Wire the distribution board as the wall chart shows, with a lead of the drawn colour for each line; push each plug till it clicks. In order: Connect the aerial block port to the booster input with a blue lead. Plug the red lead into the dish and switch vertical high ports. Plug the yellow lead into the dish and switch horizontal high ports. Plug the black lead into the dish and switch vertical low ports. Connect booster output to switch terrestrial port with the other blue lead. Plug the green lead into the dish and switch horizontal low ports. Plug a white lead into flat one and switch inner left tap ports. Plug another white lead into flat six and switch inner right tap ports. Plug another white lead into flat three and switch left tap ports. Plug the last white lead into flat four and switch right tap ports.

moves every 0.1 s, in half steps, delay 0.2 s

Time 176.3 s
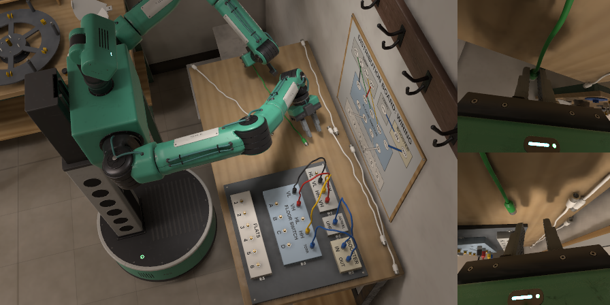C560 R547875484536575445584500555032e491797436 L486876578463576554418500443014e444787599

hold
hold
hold
hold
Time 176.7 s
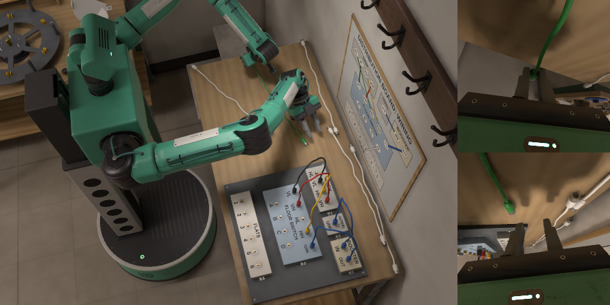C560 R547875484536575445584500555032e491797436 L486876578463576554418500443014e444787599

hold
hold
hold
hold
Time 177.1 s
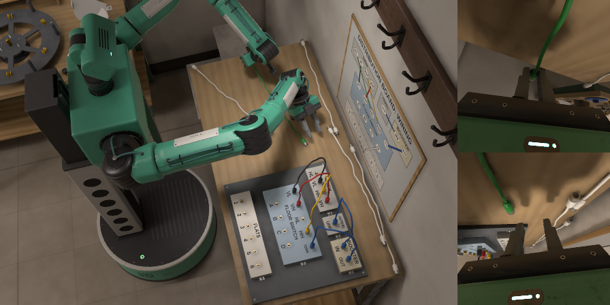C560 R547875484536575445584500555032e491797436 L486876578463576554418500443014e444787599

hold
hold
hold
R492476497500502500500
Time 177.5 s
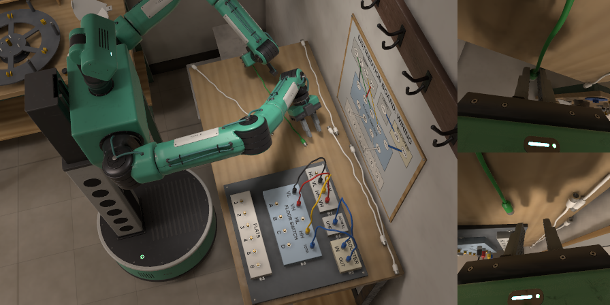C560 R547875484536575445584500555032e491797436 L486876578463576554418500443014e444787599

R485456495500504500500
R473460493500506500500
R463478490500508500500
R463500490500510500500
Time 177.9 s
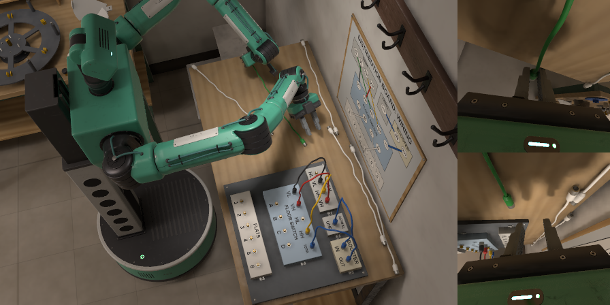C560 R545870483535575444585500553032e490794434 L486876578463576554418500443014e444787599

R467522491500508500500
R477534492500506500500e503520505
R488532496e502518512
R496518499
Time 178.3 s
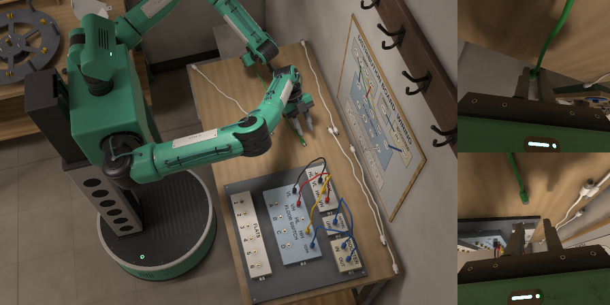C560 R538870482532575442588500548032e490793432 L485876578463576554418500443014e444787599

R498506498
hold
hold
hold
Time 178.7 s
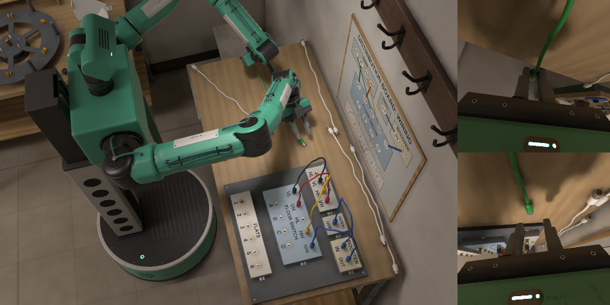C560 R537875481531575442588500547032e491795433 L486876578463576554417500443014e444787599

hold
hold
hold
hold
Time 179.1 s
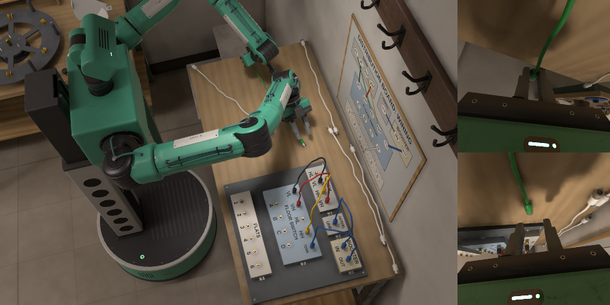C560 R537875481531575442588500547032e491795433 L486876578463576554418500443014e444787599

hold
R495514493500498500492
R494530487500496500500
R496534489
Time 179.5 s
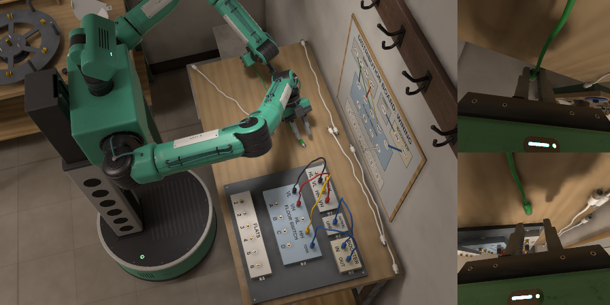C560 R537875481531575442588500547032e491795433 L486876578463576554418500443014e444787599

R497528493
R496524497
R498520500
R498510500
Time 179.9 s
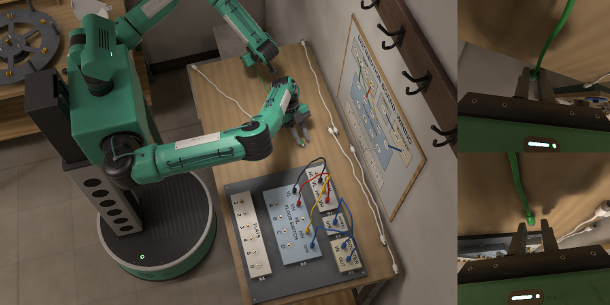C560 R536882479532575442588500548024e491799432 L486876578463576554418500443014e444787599

R498502498
hold
hold
hold
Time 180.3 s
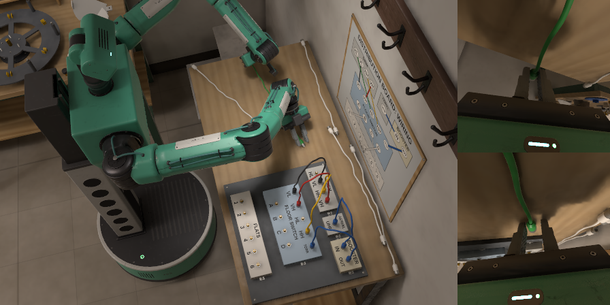C560 R536885479532575442588500548024e492801432 L485876578463576554418500443014e444787599

hold
hold
hold
hold
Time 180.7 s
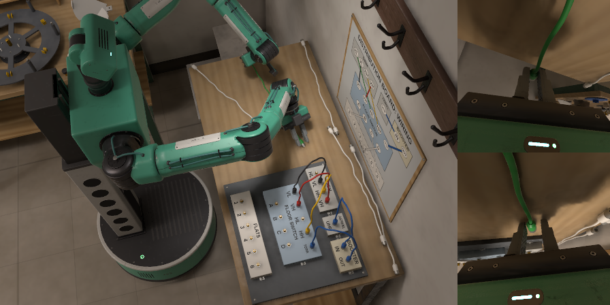C560 R536885479532575442588500548024e492801432 L485876578463576554418500443014e444787599

hold
hold
R498502498502498502476
hold
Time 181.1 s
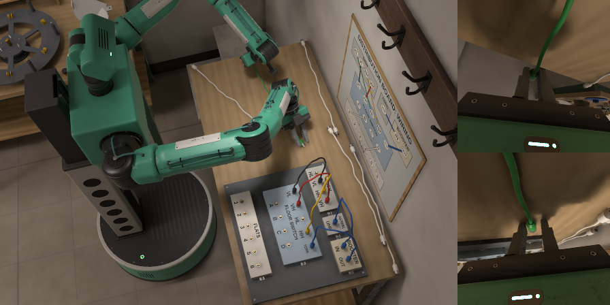C560 R536885479532575442588500548024e492801432 L485876578463576554418500443014e444787599

hold
hold
R496500497 L498494500498500498500
R496486497509500506500 L498482500491500492500
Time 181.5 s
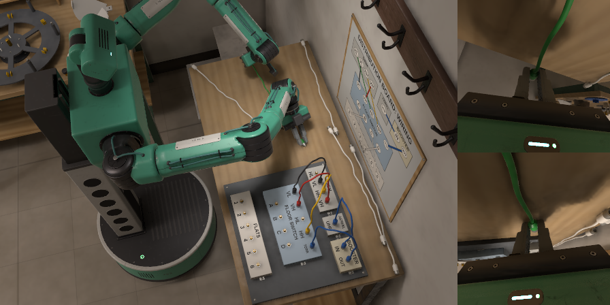C560 R536885480532576443587500549013e492800432 L486876578463576554418500443014e444787599

R497470495516500511500 L498468498484500489500
R497448495520502511500e499472457 L497460495482500487500
R497436493522502512500e496464451 L497458493480500487500
R497422491525500510500e495466442 L501456492478500486500
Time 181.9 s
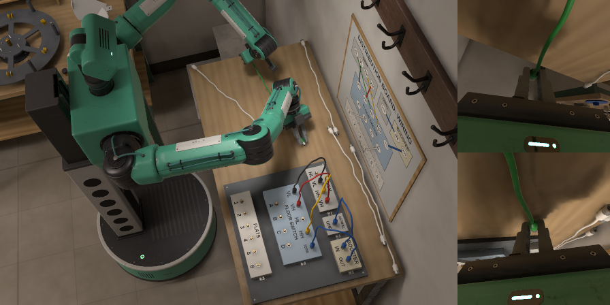C560 R536882479529580448587500549013e492799427 L486873578467581549417500444014e440785603

R498416488525500510500e492466438 L504456487478500486500
R499420482527502510500e488468435 L508450479476500486500
R498428477529504509500 L511444469474500486500
R495434469531504507500 L515438458472500485500e478486513
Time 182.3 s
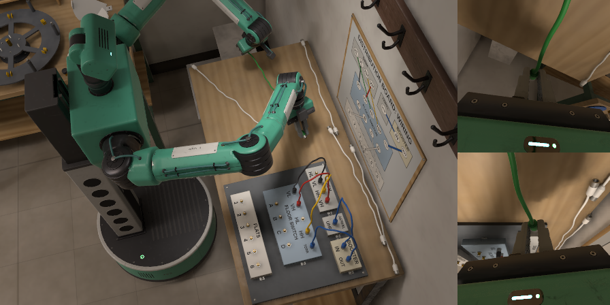C560 R536866478522590463587499549013e490790414 L486864577476591535417500444014e431781611

R496436461533506507500 L521436447472502483500
R496436453536508506500 L525436435472502483500
R495436446534508504500 L528436428472502485500
R495436444532510503500 L531436424472502487500e510488486
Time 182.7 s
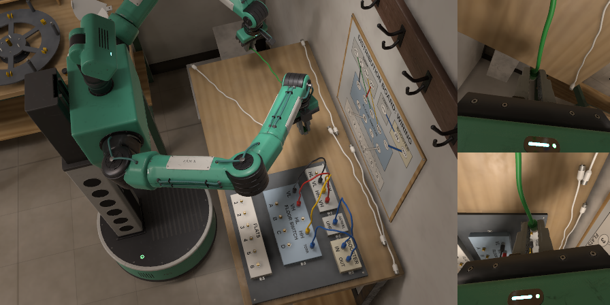C560 R535850471515598486589493545013e486786395 L490850568488598515417498445014e424777615

R493436442532512503500 L531436424474504488500
R493436442530514501500e458504420 L531436422476504488500
R494436440528516501500e455504426 L533438420476504488500
R494438440529516499500e454506432 L533440420477504490500
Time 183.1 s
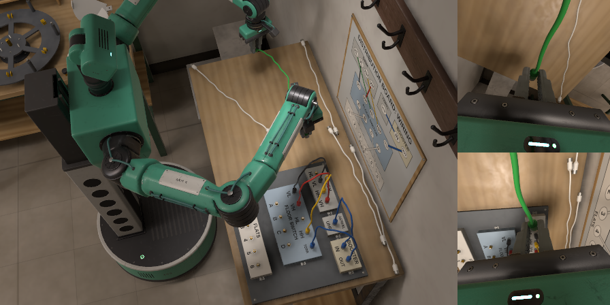C560 R535836459513599510592485535013e478786374 L497836552498600495415496447014e426775613

R494442440527518498500 L531442422479506491500
R493450442524518500500 L531450424480506489500
R493462442524520500500 L530464426477504490500e529504470
R493476444526522500500 L530478428477506490500
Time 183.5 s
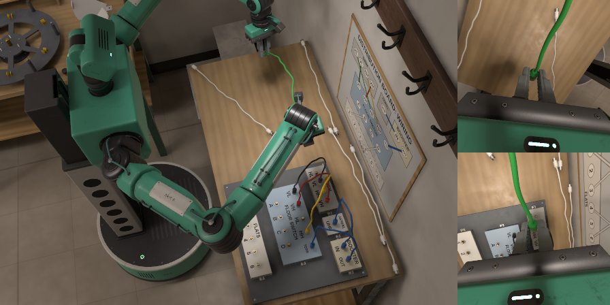C560 R534823446516594530596478518013e467788358 L505823534505597478413494451014e431773607

R493488444524522500500 L528488430480506489500
R495494444524524500500 L528494430482506489500
R493494446522524500500 L527496432481506491500e533520471
R493494446522524502500 L527496432479508491500e531520471
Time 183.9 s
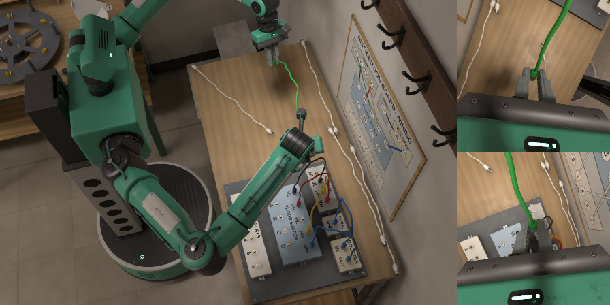C560 R533817432522587544597476498013e456793345 L512817517511592462410493456014e437775601

R492494448522526502500 L528494430480508489500
R494494450520528501500 L530494428481506491500
R494492452520528503500 L531494424483508491500
R495494457520528503500 L534494418484508489500e537524447
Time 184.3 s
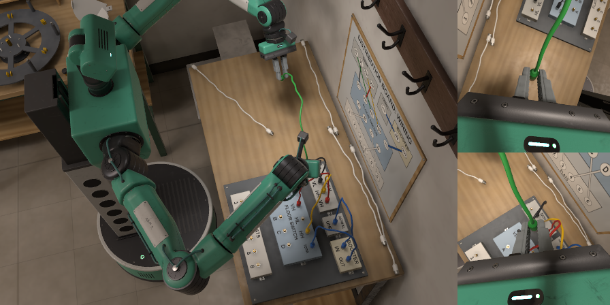C560 R532816420531578554595480475013e444800335 L519816501515584448408494462014e444779594

R494494461518528503500 L537494413484508489500e539522437
R494494465515528505500 L535494410485508491500e540524428
R495494469513528504500 L535494410485506491500e537524425
R496496475512524504500 L537494411487506492500e534526418
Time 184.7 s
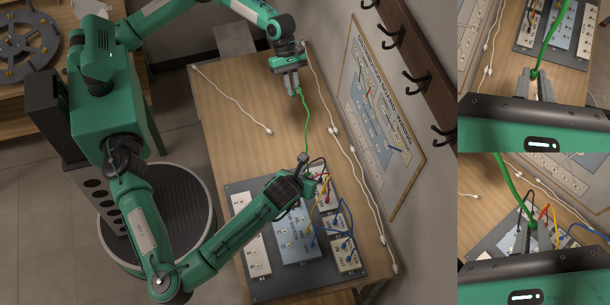C560 R531815410541571557587487453013e434804329 L527815482517576437405496469014e453785583

R495494481510522504500 L537494411491506494500e532524406
R496496485508520503500 L537494411493504495500e527520399
R497498491506516501500 L535498412493504495500e521520396
R497510495504514501500 L531510424495504495500
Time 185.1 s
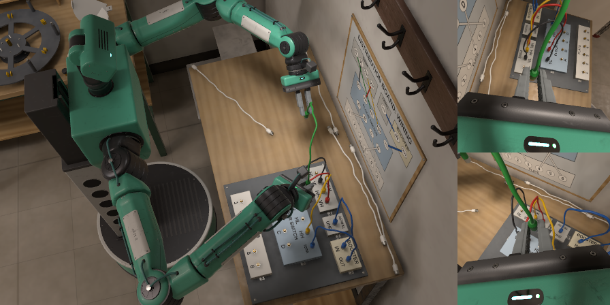C560 R531815403550567555576496436013e428807326 L536815462517569430403498475014e460789564

R496528497504512503500 L524526439497502495500
R496556499 L514554464
R496580501500502500500 L504578487498500500500
R497592504 L500594500e504554501
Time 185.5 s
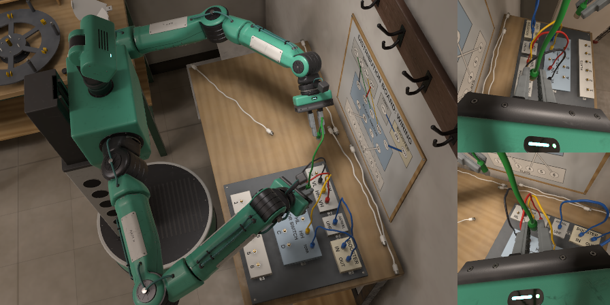C560 R531818401555566552569500427013e425808325 L544818444517566427403500478014e464794544

R497598504 L497598504e506552499
R496600501 L496598501e502558498
R494600499e500506500 L496598501e501558494
R496598499e506508501 L496596501e499558492
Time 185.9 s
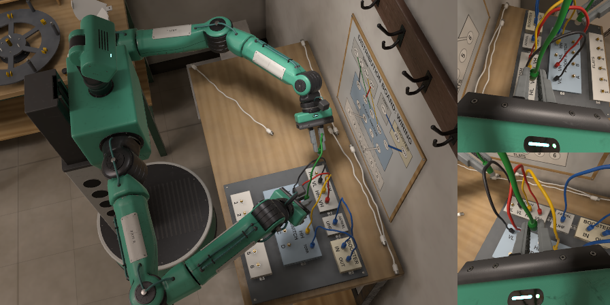C560 R531838402555566551568500427013e421810324 L545838443517565426403500478014e465806544

R498588502 L496586501e498556488
R497570504 L496570501e498542486
R496550501 L498548502
R496524499 L496524501
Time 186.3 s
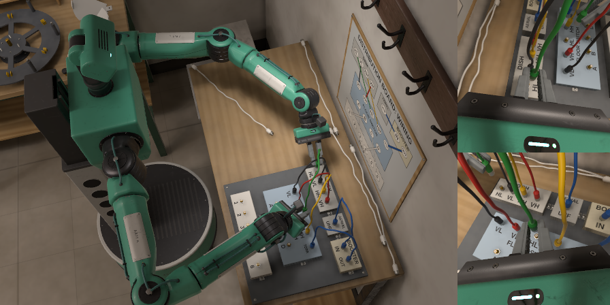C560 R531862402555566551568500427013e422812324 L545861442517566426403500478014e465820543

L496504501
hold
R497496504 L497496504
hold
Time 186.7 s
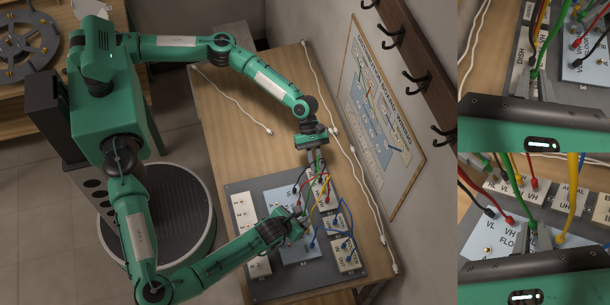C560 R531868401555566551568500427013e422813325 L545867442517566426403500478014e465822543

hold
R497496504 L495496503
R497496506 L495496505
hold
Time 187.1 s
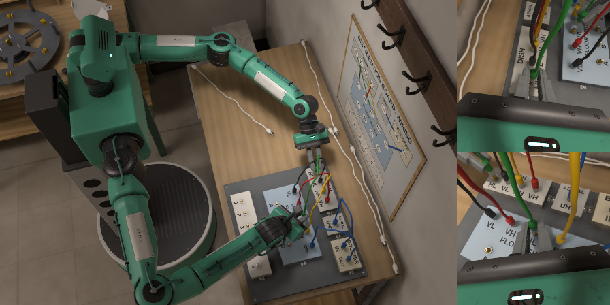C560 R531867402555566551568500427013e422813325 L545866442517566427403500478014e465822543

hold
hold
hold
hold
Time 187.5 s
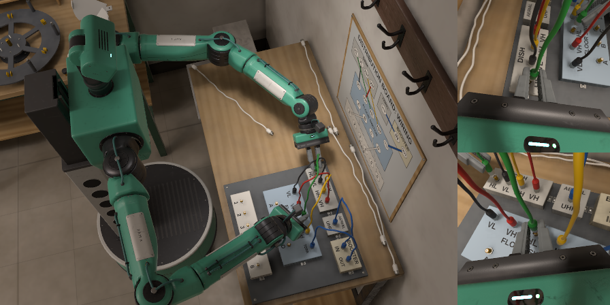C560 R531867402555566551568500427013e423813325 L545866443517566427403500478014e465822544

hold
hold
hold
hold
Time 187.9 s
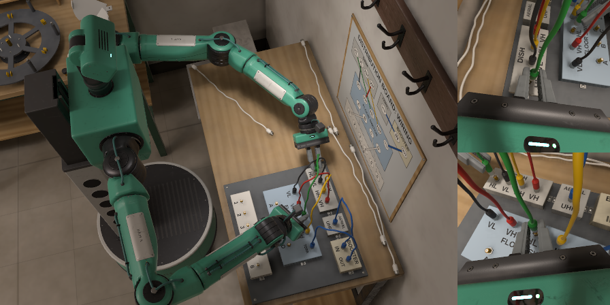C560 R531867402555566551568500427013e423813325 L545866443517566427403500478014e465822544

hold
hold
hold
hold
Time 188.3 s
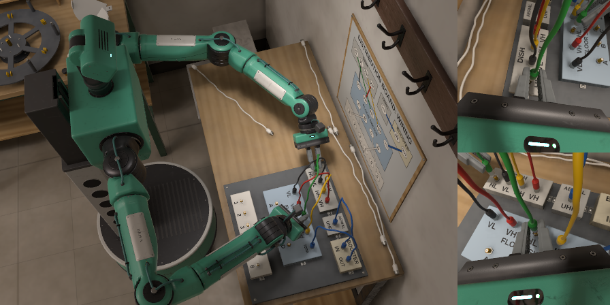C560 R531867402555566551568500427013e423813325 L545866443517566427403500478014e465822544

hold
hold
hold
hold
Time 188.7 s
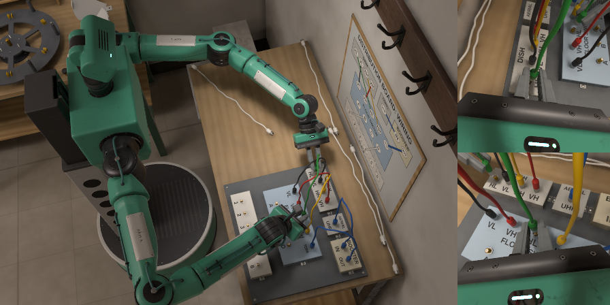C560 R531867402555566551568500427013e423813325 L545866443517566427403500478014e465822544

hold
hold
hold
hold
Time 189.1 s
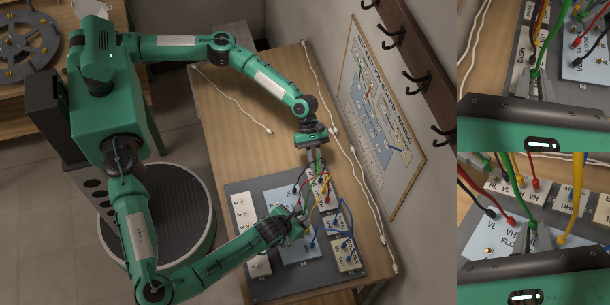C560 R531867402555566551568500427013e423813325 L545866443517566427403500478014e465822544

hold
hold
hold
hold
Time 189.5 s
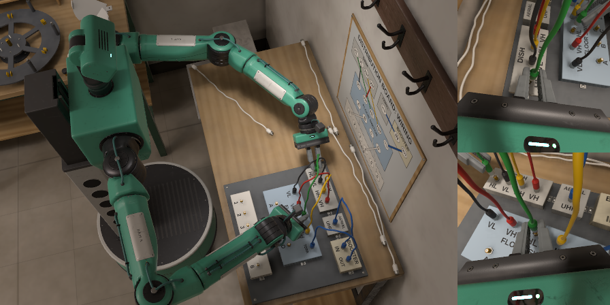C560 R531867402555566551568500427013e423813325 L545866443517566427403500478014e465822544

hold
hold
hold
hold
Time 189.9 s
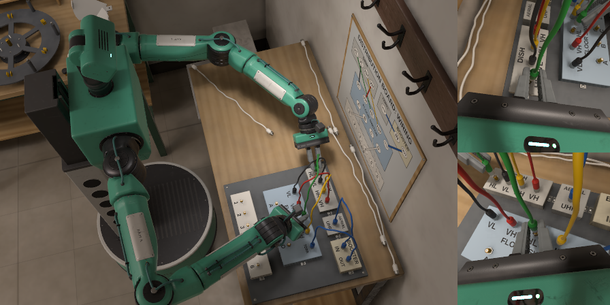C560 R531867402555566551568500427013e423813325 L545866443517566427403500478014e465822544

hold
hold
hold
R496502501 L501498504
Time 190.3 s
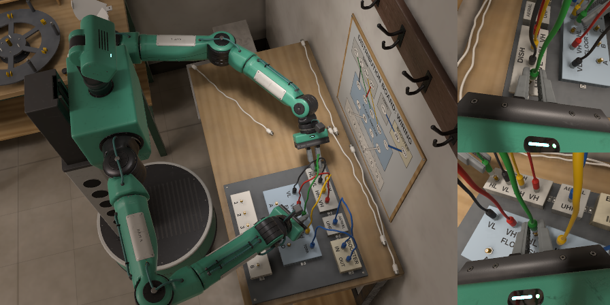C560 R531867402555566551568500427013e423813325 L545866443517566427403500478014e465822544

R496504501 L503498505
R496502501
L497498504
L497498504
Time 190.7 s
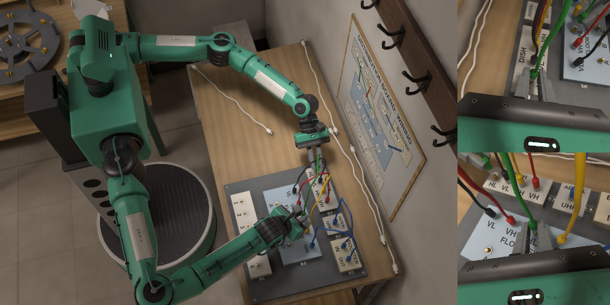C560 R531868402555566551568500427013e423813325 L546866443517566426403500478014e465822543

hold
hold
hold
hold
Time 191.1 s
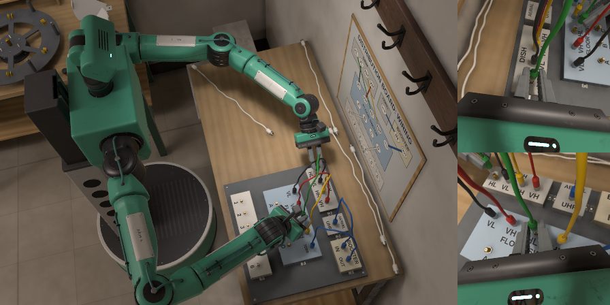C560 R530868402555566551568500427013e422813325 L546867443517566427403500478014e465822543

hold
hold
hold
hold
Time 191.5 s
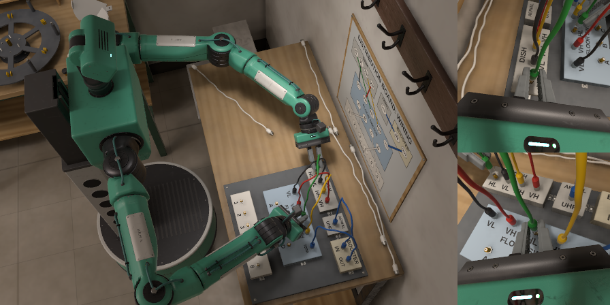C560 R530868402555566551568500427013e422813325 L546867443517566427403500478014e465822543

hold
hold
hold
hold
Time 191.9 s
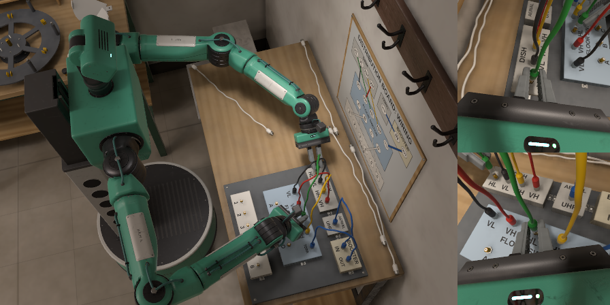C560 R530868402555566551568500427013e422813325 L546867443517566427403500478014e465822543

hold
hold
hold
hold
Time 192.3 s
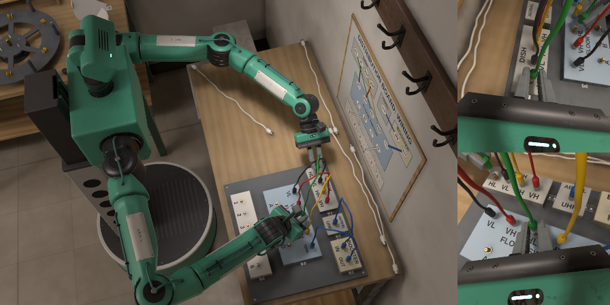C560 R530868402555566551568500427013e422813325 L546867443517566427403500478014e465822543

hold
hold
hold
hold
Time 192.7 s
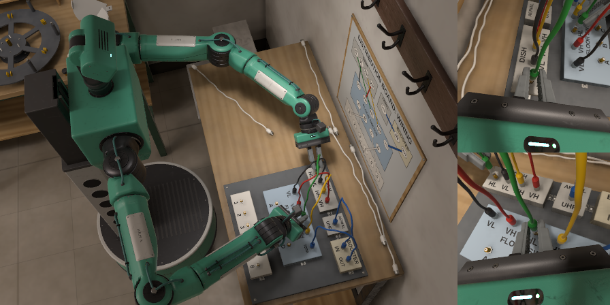C560 R530868402555566551568500427013e422813325 L546867443517566427403500478014e465822543

hold
hold
hold
hold
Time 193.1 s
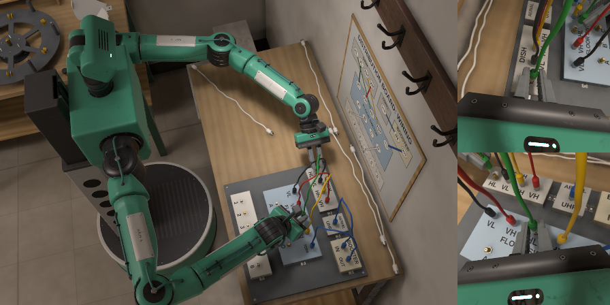C560 R530868402555566551568500427013e422813325 L546867443517566427403500478014e465822543

hold
hold
hold
hold
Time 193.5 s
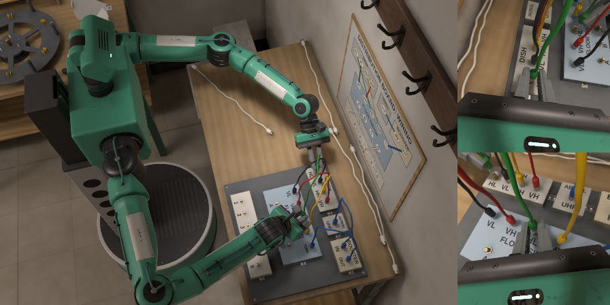C560 R530868402555566551568500427013e422813325 L546867443517566427403500478014e465822543

hold
hold
hold
hold
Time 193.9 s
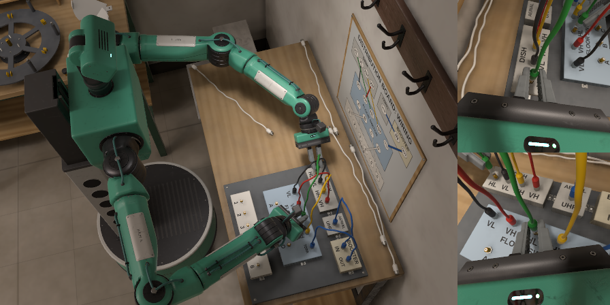C560 R530868402555566551568500427013e422813325 L546867443517566427403500478014e465822543

hold
hold
R498498502e508488503
R498504502 L496504501
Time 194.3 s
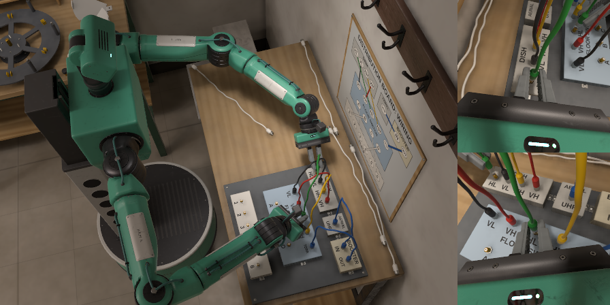C560 R530868402555566551568500427013e422813325 L546867443517566427403500478014e465822543

R497510504 L496510501
R497512504 L496514501
R498510502 L498510502
R496510501 L497508504
